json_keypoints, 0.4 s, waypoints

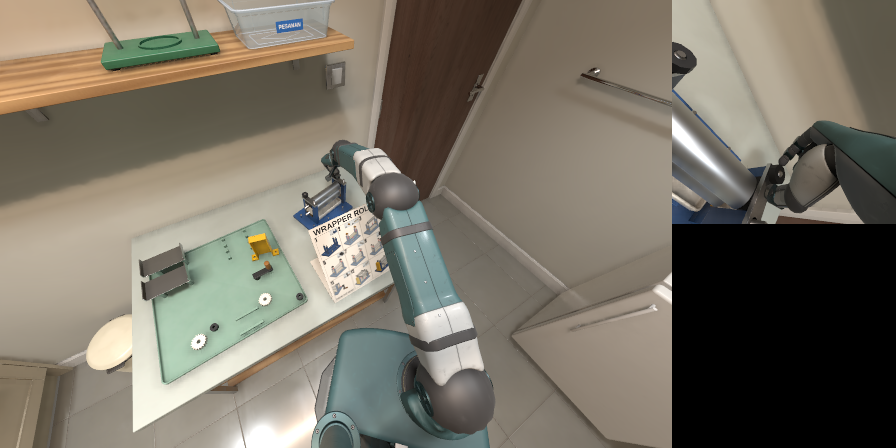R 750 357 158, 27 -20 -94, 62 78 1, 18, tips 15 24 124, 16 70 125, 6 44 73. Base. Camera 13 189 803, 59 13 -80, 21 -98 0
{"arm": {"points": [716.9, 381.6, 271.1, 737.9, 342.4, 158.0, 761.5, 372.2, 158.5], "thumb": [14.8, 23.9, 123.9], "index": [15.8, 70.2, 125.3], "middle": [6.0, 43.5, 73.0]}, "base": [0.0, 0.0, 0.000]}

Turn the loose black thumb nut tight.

{"arm": {"points": [689.4, 385.4, 258.6, 739.2, 339.6, 157.7, 755.9, 374.1, 157.5], "thumb": [14.9, 23.6, 123.9], "index": [15.1, 70.5, 125.2], "middle": [5.7, 43.7, 73.2]}, "base": [0.1, 0.0, 0.000]}
